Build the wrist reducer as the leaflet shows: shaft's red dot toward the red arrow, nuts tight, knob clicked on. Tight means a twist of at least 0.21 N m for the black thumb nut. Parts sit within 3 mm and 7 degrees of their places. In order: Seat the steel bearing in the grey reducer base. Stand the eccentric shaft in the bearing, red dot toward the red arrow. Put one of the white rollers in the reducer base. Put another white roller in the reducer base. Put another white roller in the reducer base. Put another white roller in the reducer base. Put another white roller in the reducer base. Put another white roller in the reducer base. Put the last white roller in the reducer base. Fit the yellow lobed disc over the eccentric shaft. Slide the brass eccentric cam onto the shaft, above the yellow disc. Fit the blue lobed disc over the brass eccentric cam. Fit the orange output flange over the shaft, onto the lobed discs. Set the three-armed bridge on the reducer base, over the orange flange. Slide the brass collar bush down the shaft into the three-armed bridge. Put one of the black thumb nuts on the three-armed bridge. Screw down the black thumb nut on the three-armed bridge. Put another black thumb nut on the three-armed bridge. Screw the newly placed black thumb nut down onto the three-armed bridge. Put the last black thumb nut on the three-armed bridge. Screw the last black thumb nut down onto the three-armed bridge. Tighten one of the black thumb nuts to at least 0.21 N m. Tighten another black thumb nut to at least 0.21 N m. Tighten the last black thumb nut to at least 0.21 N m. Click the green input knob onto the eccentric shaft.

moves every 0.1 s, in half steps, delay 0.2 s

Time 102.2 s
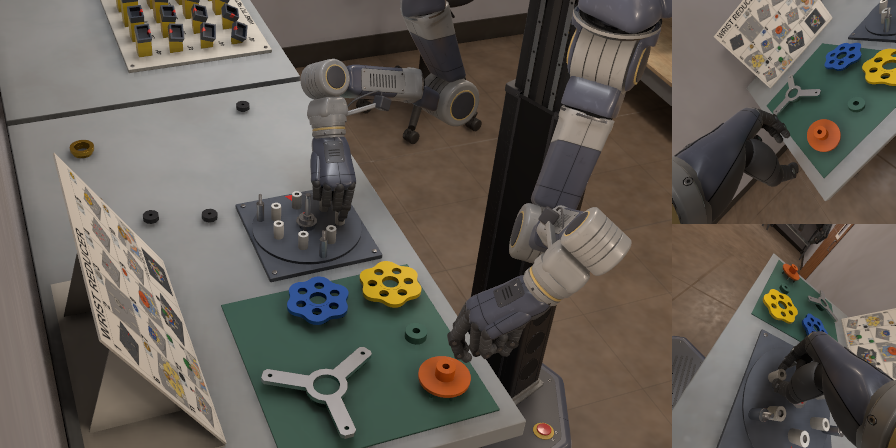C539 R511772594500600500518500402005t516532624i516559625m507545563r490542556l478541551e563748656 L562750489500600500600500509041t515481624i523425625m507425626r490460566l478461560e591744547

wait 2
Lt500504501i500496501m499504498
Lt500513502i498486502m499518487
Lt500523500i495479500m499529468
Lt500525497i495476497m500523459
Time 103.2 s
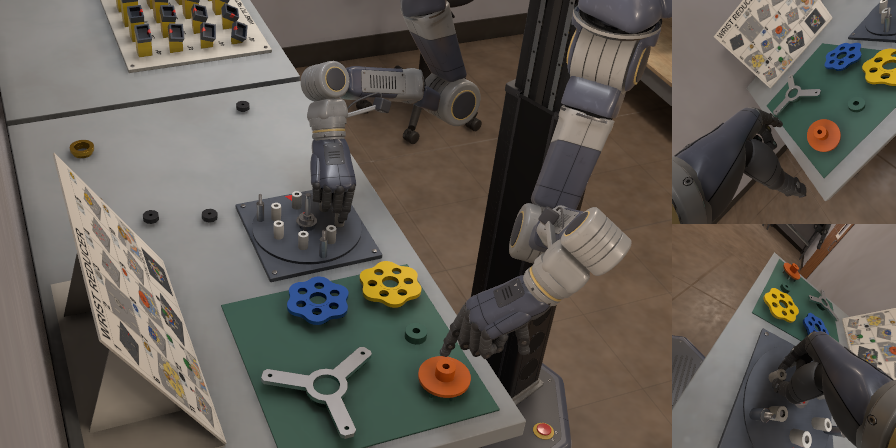C539 R511773594500600500518500402005t516532624i516559625m507545563r490542556l478541551e564748656 L562750489500600500600500509070t515511623i516395624m506456579r490460566l478461560e591744547

Rt500509497i501492497 L499500504t500496501i500504501
Rt500503499i500497499 L492504520500506500500t500488501i500512501
R500498502t500499500i500501500 L483508543502514502500t500487501i500511500
Rt500498500i500502500 L472514567504526501500t500496501i499500500m500500499
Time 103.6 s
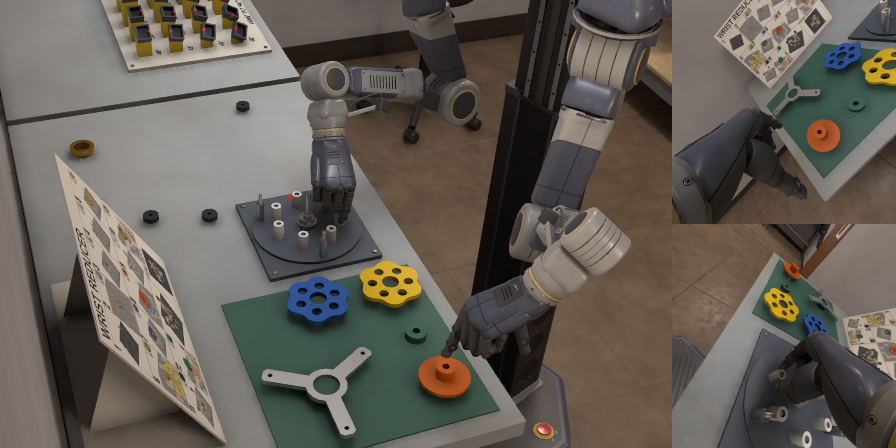C539 R511773594500600500518500402006t516531624i516559625m507545563r490542556l478541551e564748656 L561750490500600500600500509066t515510624i515400626m506457575r490460566l478461560e591745548

Rt500497500i500503500 L461518586506536501500t500491501i500505501m500500497r500500498l501500498e517514533
R501498504t500496500i500504500 L455522596508546498500t500498500i500502500m500500499r500501500l501500500e534514525
R501492504t500494500i500509500m500499505r500500503l500500503 L454524600510552498500t500493500i500508500m500500499r500500499l500500499e542510514
R500474502m500499504r500499504l500499503 L454524602512556497500t500490500i500510500m500500497r500500497l500500498e536506505
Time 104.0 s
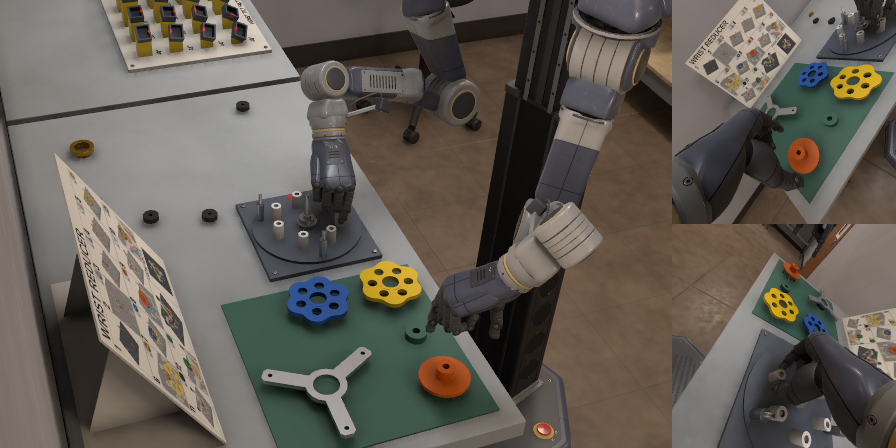C539 R511772595500600500518500402010t516528624i516562625m507545563r490542556l478541551e564748656 L554754506501600504599500486049t515497625i515409627m506457573r490460565l479461559e594747554

R495452503i499505500m500498507r500498507l501498506 L453526604512558497500t501488500i501512500e522502499
R474430512500504500500m499499507 L451526605509556496500t500505499i500494499m500500502r500500502l500500502e506502499
R450420525500508500500r500501503l500500503 L451524603507552496500m500500504r500500502l500500502e494500499
R422438537500510500500m500500502r500500502l500500502 L454522598507544496500r500500502
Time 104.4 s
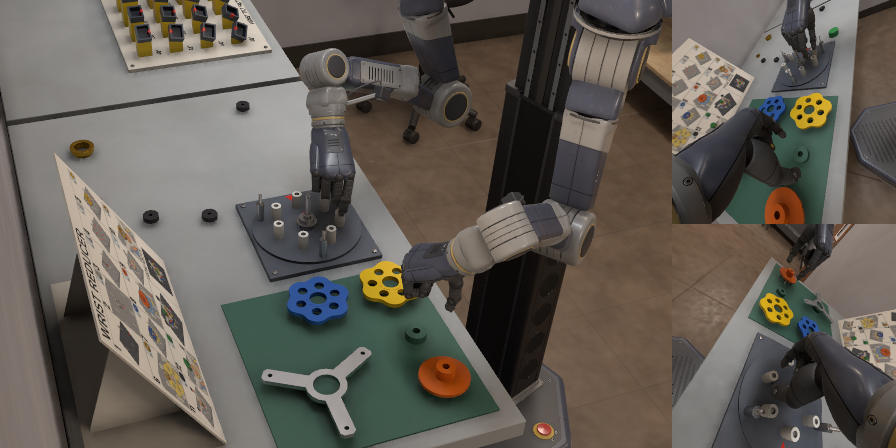C539 R510765595499600499518500402018t515523624i515570625m507543569r490541562l479540556e560749656 L544759529507599510584500446033t516487625i516421627m506457570r490460563l479461557e601749556

R399464546500514498500m500501502r500500502 L461522586505536497500r500500501l500500501
R390480550500516498500 L475528556503522497500
R390486550500518500500r500499501l500500501 L489532525502510500500
R390488550500520500500 L500520508
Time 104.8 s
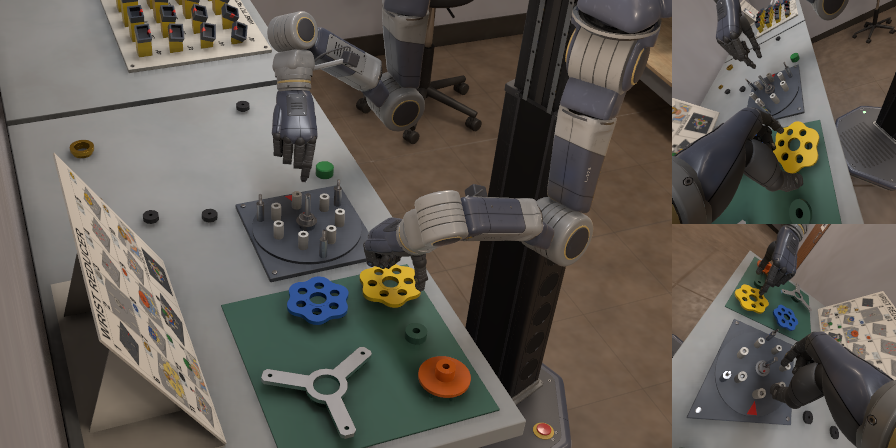C539 R491753604500600499508499400019t515523624i515571625m506543573r490541565l479539559e538751657 L535765549514599511563500422050t515497624i515409626m506457574r490460566l478461559e599749556

R390488550500520500500
R390488550500520502500e428476526 L502500500
R390488550500520502500
R390488550500518502500
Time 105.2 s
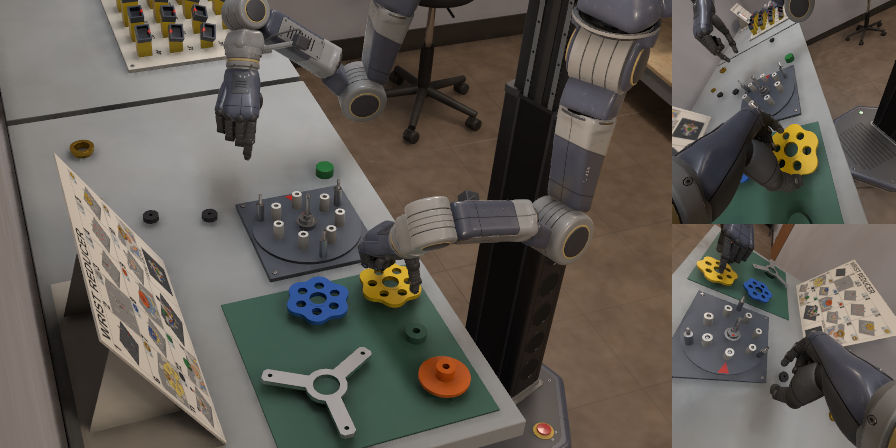C539 R466750615500600499494499400019t515523624i515571625m506544574r490540566l478539559e521748660 L534768551514598511561500421050t515498624i515409626m506457574r490460566l478461560e599749558

R390488550500518502500
R396488547500516502500
R407490543500512502500
R435502530502508502500
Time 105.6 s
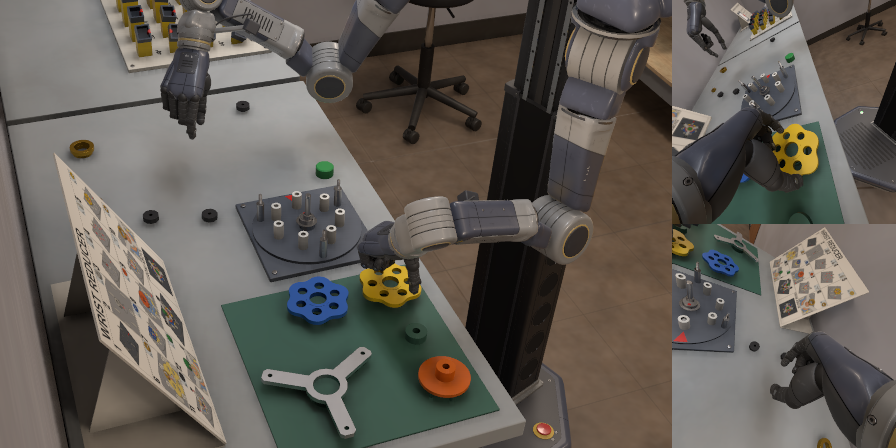C539 R441748627500600499480499402019t515523624i515571625m506544574r490540566l478539559e505741666 L534769551514598511561500421050t515498624i515409626m506457574r490460566l478461560e599749558

R465514516
R487512505500502502500
hold
hold
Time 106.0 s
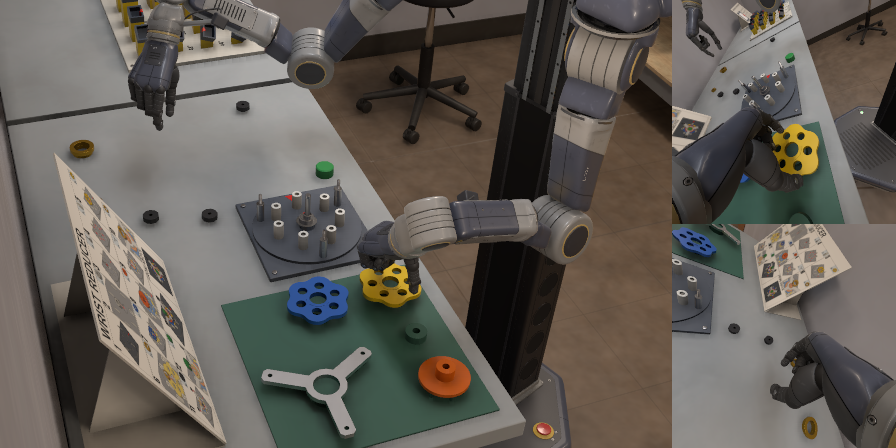C539 R428749632500600500475500403019t515523624i515571625m506544574r490540566l478539560e496735668 L534769551514598511561500421050t515498624i515409626m506457574r490460566l478461560e599749558

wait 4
R504498499
hold
hold
L504514499
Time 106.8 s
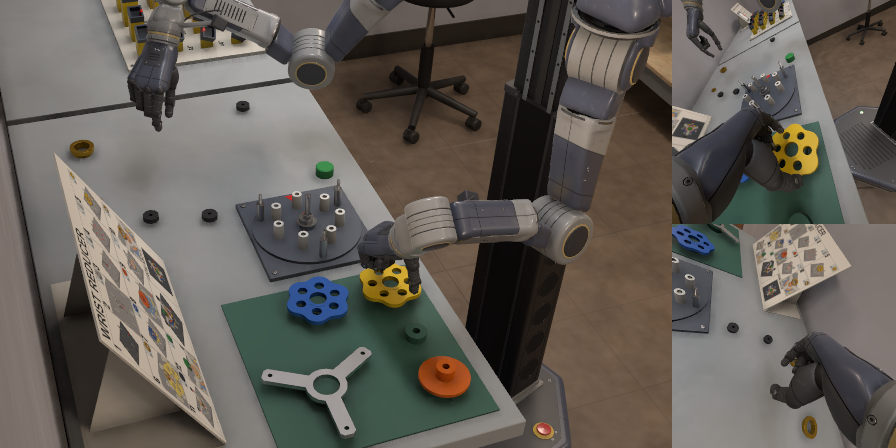C539 R428750632500600500475500403019t515523624i515571625m506544574r490540566l478539560e497736668 L534769551514598511561500421050t515498624i515409626m506457574r490460566l478461560e599749558

L504528499
L504530499
L502526500
L502516500
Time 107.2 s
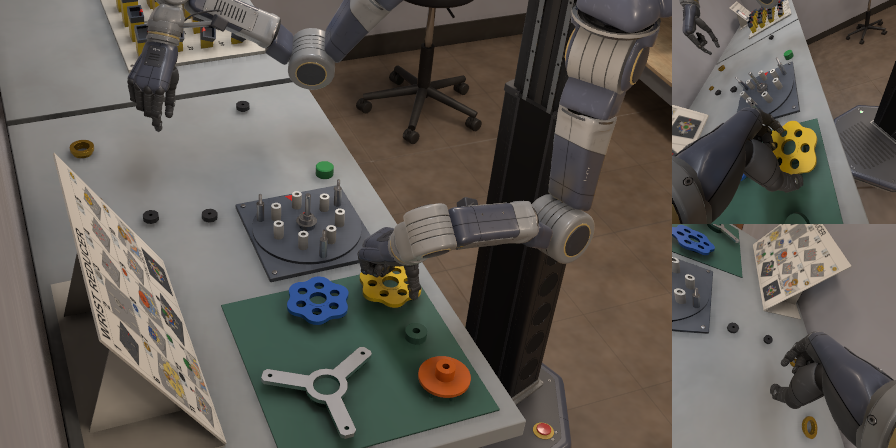C539 R428750632500600500475500403019t515523624i515571625m506544574r490540566l478539560e497736668 L534773550514598511561500421050t515498624i515409626m506457574r490460566l478461560e600749559

hold
L502500500
hold
Lt500495500i500502499
Lt500494500i500503499
Lt500494500i500504500
